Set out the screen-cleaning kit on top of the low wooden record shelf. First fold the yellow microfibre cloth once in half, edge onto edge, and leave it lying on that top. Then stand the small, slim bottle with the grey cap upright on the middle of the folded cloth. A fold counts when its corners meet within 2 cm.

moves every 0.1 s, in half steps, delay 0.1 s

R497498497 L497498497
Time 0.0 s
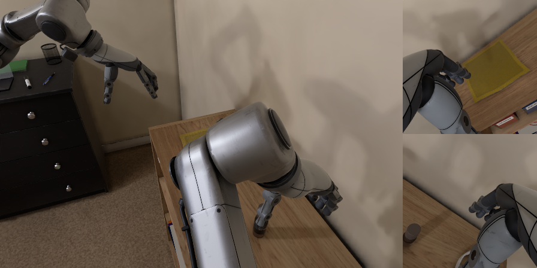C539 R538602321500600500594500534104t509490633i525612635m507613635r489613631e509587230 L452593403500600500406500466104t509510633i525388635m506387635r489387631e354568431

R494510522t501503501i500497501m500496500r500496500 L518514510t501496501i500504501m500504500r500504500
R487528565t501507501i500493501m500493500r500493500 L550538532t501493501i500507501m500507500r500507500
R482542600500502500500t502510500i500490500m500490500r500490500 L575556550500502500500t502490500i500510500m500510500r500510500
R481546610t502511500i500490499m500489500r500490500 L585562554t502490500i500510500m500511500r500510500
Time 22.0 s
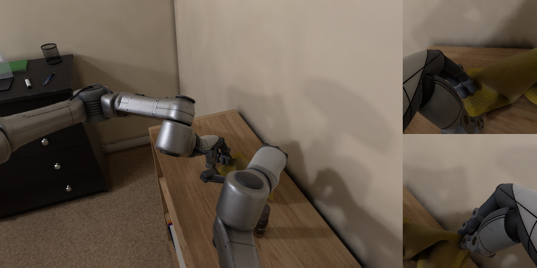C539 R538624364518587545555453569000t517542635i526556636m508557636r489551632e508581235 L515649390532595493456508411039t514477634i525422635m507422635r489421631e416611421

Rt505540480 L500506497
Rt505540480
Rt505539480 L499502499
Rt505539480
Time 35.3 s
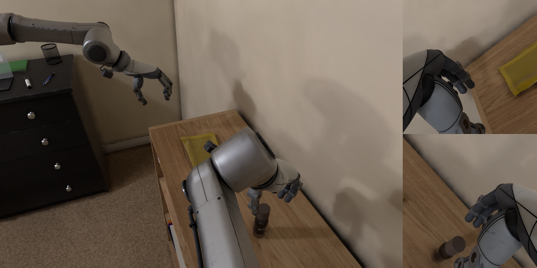C539 R535622340500600499579501561060t512513634i525588635m507589635r489589631e507568235 L461618439514599504406514470059t513487634i524412635m507412635r489411632e345558426

hold
R497530497t501503500i500496500m500497500r500497500
R497562497501498499500t500505500i500497500m500499500r500496500e506538503
R497580497t501516498i499491499m500495499e506546503
R499574499t500501500i500499500m500498500 L500498497
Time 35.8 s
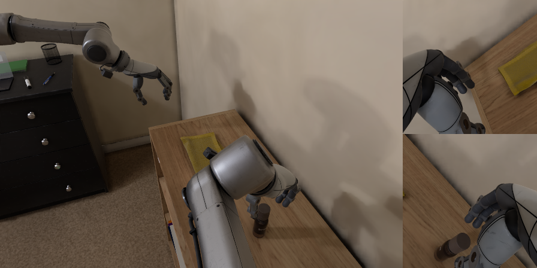C539 R535630341500600500579500561054t513516634i525585635m507587635r489586631e508574235 L461618440514599504406514470059t513487634i524412635m507412635r489411632e345558426

R497564497t500508499i500495500m500496500
R497548497t499494501i500503501m500500501
R499528496
Ri500503500m500501500
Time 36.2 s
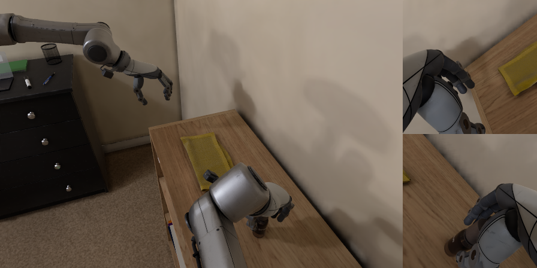C539 R535642341500600500579500561046t514521634i525583635m507584635r489585631e508581235 L461618440514599504406514470059t513487634i524412635m507412635r489411632e345558426

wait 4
R499498499
hold
R497496500
R499496499
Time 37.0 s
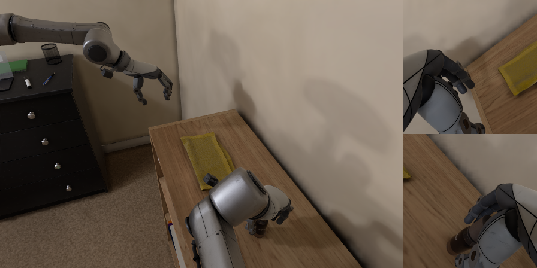C539 R535643341500600500579500561051t513517634i525584635m507584635r489585631e508581235 L461618440514599504406514470059t513487634i524412635m507412635r489411632e345558426

hold
hold
Rt501504500i500497500m500497500r500497500
Rt501506500i500495500m500495500r500495500
Rt501506500m500495500
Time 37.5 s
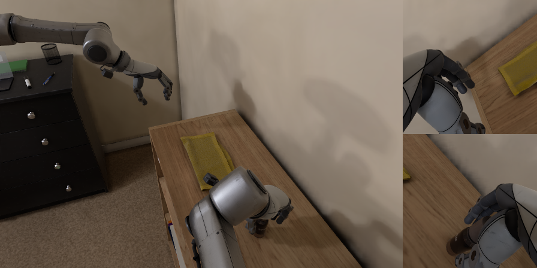C539 R535643341500600500579500561045t514520634i525582635m507582635r489583631e508581235 L461618440514599504406514470059t513487634i524412635m507412635r489411632e345558426

Rt501505500i500495500m500495500r500495500
Rt501505500i500495500m500495500r500495500
Rt501505500m500495500r500495500
Rt501505500i500496500m500495500r500495500
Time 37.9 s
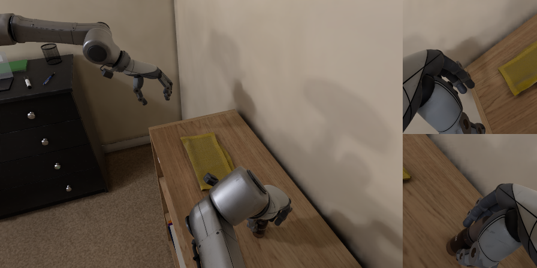C539 R535643341500600500579500561033t515527634i525576635m507575635r489577631e508581235 L461618440514599504406514470059t513487634i524412635m507412635r489411632e345558426

Rt501505500i500496500m500495500r500495500
Rt501505500i500496500m500495500r500495500
Rt500500499i500496500m500499500r500495500
Ri500495500m500501499r500495500
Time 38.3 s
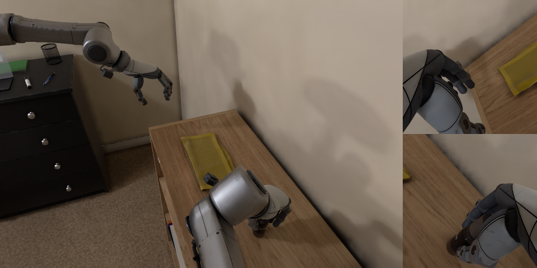C539 R535643341500600500579500561027t515529635i525572635m507572636r489570631e508581235 L461618440514599504406514470059t513487634i524412635m507412635r489411632e345558426

Rt501505499i500499500m500498499r500496500
Rt501511498i500498499m500497499
Rt501511498
Rt501510498i499496499m500496499
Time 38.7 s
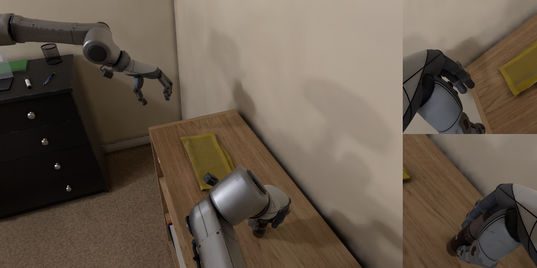C539 R535643341500600500579500561025t515531634i525572635m507572635r489566631e508581235 L461618440514599504406514470059t513487634i524412635m507412635r489411632e345558426

Rt501510498i499495499
Rt501509498
Rt501509498
Rt501509498m500495499
R497486500
R496464504
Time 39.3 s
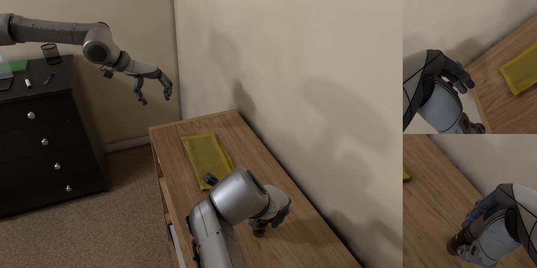C539 R535642341500600500579500561025t515531634i525572635m507572636r489566631e508581235 L461618440514599504406514470059t513487634i524412635m507412635r489411632e345558426

R488446517
R479438536501498501500e494462537
R469448560501494501500
R461470578500490500500
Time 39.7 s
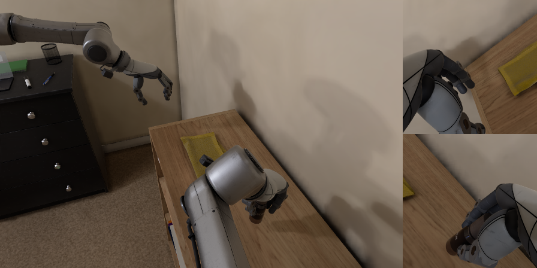C539 R532631348500600501578500563025t515531634i525572635m507572636r489566631e507574242 L461618440514599505406514470059t513487634i524412635m507412635r489411632e345557426

R456490590500488500500
R454492594501488499500e478502590
R453494592501488499500t501510498i499494498m500495498e472500593
R453494592501488499500t501512497e467500593
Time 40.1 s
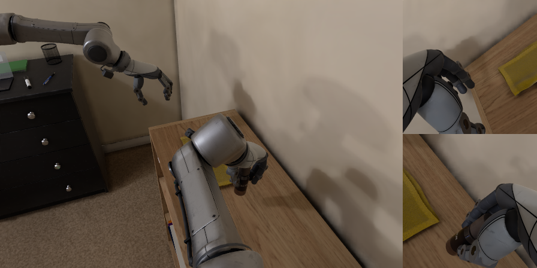C539 R522630368499600500572501569025t515531634i525572635m507572636r489566631e503573260 L461618440513599504406514470059t513487634i524412635m507412635r489411632e345558426

R453492592501488499500t501513497i499493498m500494498
R454492594501488499500t501513497
R456496592501488499500t501513497
R454498591501488499500t501513497
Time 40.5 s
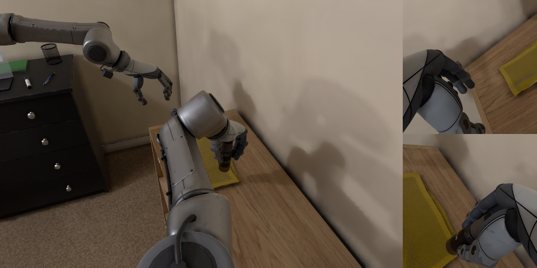C539 R513629388500600499566501575024t515531634i525571635m507572635r489566631e494574278 L461618440513599505406514470059t513487634i524412635m507412635r489411632e345558426

R457504583501490499500t501513497e441512586
R463518571503492500500t501513497
R473530550503494500500t501513497
R484538529t501513497
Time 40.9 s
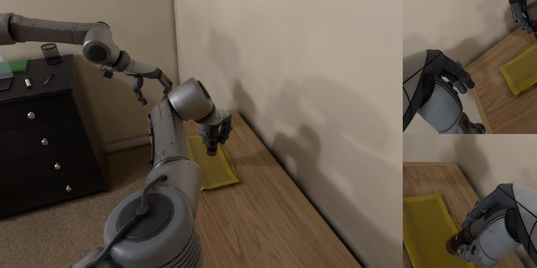C539 R506633403499600500561501579024t515531634i525571635m507572635r489566631e484578293 L461618440514599505406514470059t513487634i524412635m507412635r489411632e345557426

R494530511t501513497
R499516501t500509498i500496499m500495498
Rt500509498
Rt500509498
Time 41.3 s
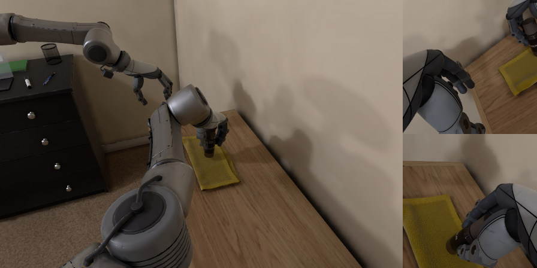C539 R505637406499600500561500579025t515531635i525571635m507572635r489566631e482581295 L461618440514599504406514470059t513487634i524412635m507412635r489411632e345557426

R497496497t500509498
Rt500509497
Rt500509497
R499502496t500509498i499496499
R499506496t500509498
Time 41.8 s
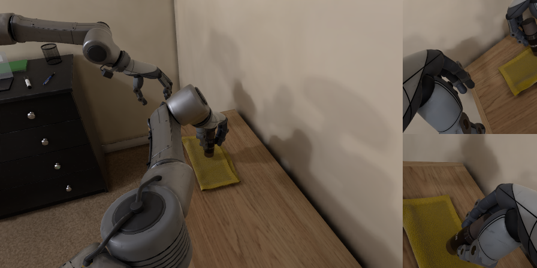C539 R505637406499600500561500579025t515531634i525571635m507572635r489566631e482581295 L461618440514599504406514470059t513487634i524412635m507412635r489411632e345558426

R499510496t500509498
R499510496t500509498
R497510497t500509498
R497508497t500509498
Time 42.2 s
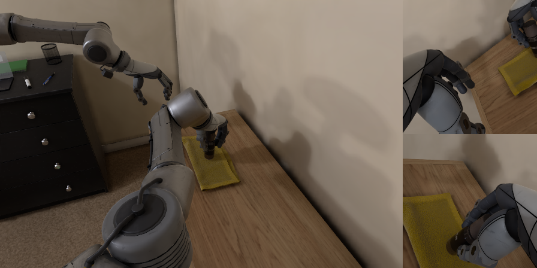C539 R505640406499600500561500579025t515530634i525571635m507571635r489566631e482583295 L461618440514599504406514470059t513487634i524412635m507412635r489411632e345558426

Rt500509498
R499500496t500509498
Rt500509498
Rt500509498
Rt500507499i499497500m500496499
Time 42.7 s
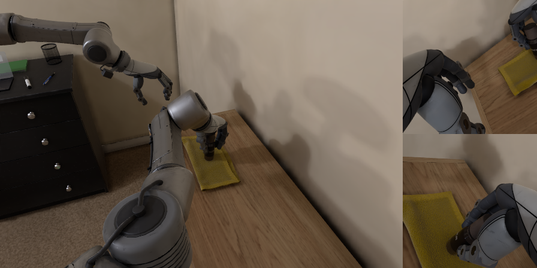C539 R505641406499600500561500579025t515530634i525571635m507571635r489566631e482583295 L461618440514599504406514470059t513487634i524412635m507412635r489411632e345558426

Rt500502500i500499500m500499500
Rt500499500i500501500m500501500
Rr500501500
Ri500501500m500501500r500502500
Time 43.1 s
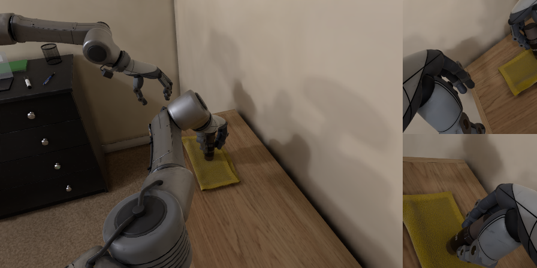C539 R505641406499600500561500579028t515529635i525572635m507573635r489567631e482583295 L461618440514599504406514470059t513487634i524412635m507412635r489411632e345558426

Rt500499500i500501500m500501500
Rt500497500i500503500m500503500r500504500
Rt499492500i500507500m500507500r500509500
Rt499491500i500510500m500509500r500514500
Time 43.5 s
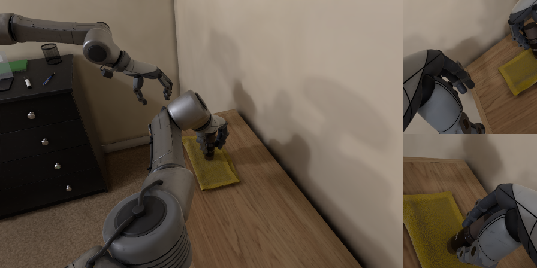C539 R505641406499600500561500579034t514526635i525576635m507576635r489572631e482583295 L461618440514599504406514470059t513487634i524412635m507412635r489411632e345558426

Rt498490499i500511500m500511500r500515500
Rt498490499i500511500m500511500r500513500
Rt498489500i500511500m500511500r500512500
Rt498489500i500511500m500511500r500511500
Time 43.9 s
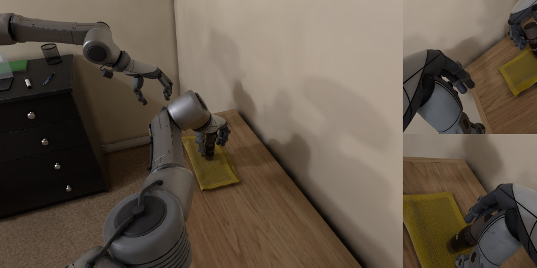C539 R505641406499600500561500579061t512513634i525590635m507590635r489589631e482584295 L461618440514599504406514470059t513487634i524412635m507412635r489411632e345558426

Rt498489500i500511500m500511500r500511500
Rt498489500i500511500m500511500r500511500
Rt498489500i500510500m500511500r500511500
Ri500507500m500507500
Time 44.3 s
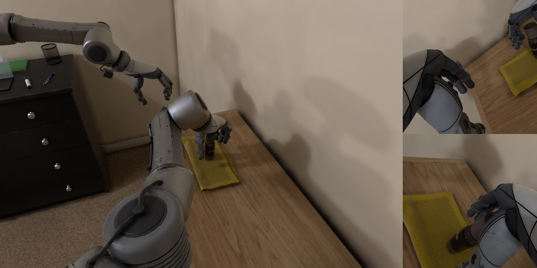C539 R505641406499600500561500579090t510498634i525605636m507604636r489604631e482584295 L461618440514599504406514470059t513487634i524412635m507412635r489411632e345558426

Ri500503500
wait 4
R499494496
R499480496
R499460496
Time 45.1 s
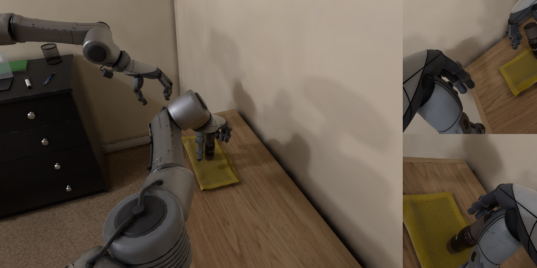C539 R505639406499600500561500579097t509495634i525608636m507607636r489607631e482583295 L461618440514599504406514470059t513487634i524412635m507412635r489411632e345558426

R497440497e491464505
R496426496
R492414489
R485410478
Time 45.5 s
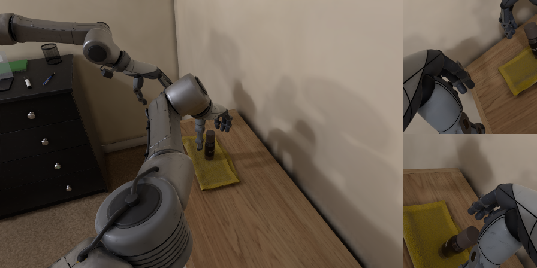C539 R505626405499600500561500579097t509495634i525608636m507607636r489607631e482574294 L461618440514599504406514470059t513487634i524412635m507412635r489411632e345558426

R468428455
R452452435e537458446
R445468425
R444472424
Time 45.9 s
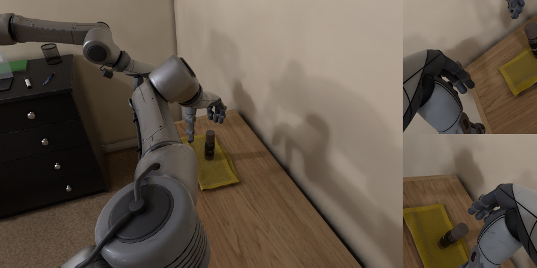C539 R496614394500600501561499579097t509495634i525608636m507607636r489607631e490565283 L461618439514599504406514470059t513487634i524412635m507412635r489411632e345558426

R451478434
R459484445
R475492468
hold
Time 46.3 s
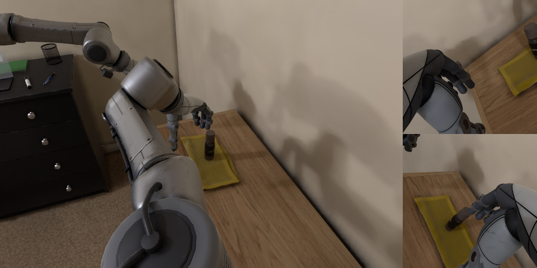C539 R488610384500600501561499579097t509495634i525608636m507607636r489607631e494561275 L461618440514599504406514470059t513487634i524412635m507412635r489411632e345558426

hold
hold
R499498496
hold
R497498494
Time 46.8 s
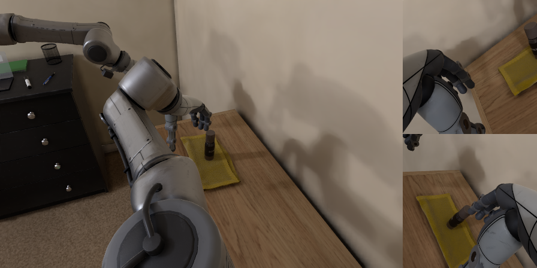C539 R488611384500600500561500579097t509495634i525608636m507607636r489607631e494561275 L461618440514599504406514470059t513487634i524412635m507412635r489411632e345558426

hold
R499498496
hold
hold
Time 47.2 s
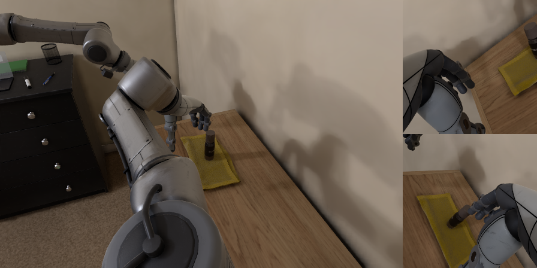C539 R488611383499600500561500579097t509495634i525608636m507607636r489607631e494561274 L461618440514599504406514470059t513487634i524412635m507412635r489411632e345558426

hold
hold
hold
hold
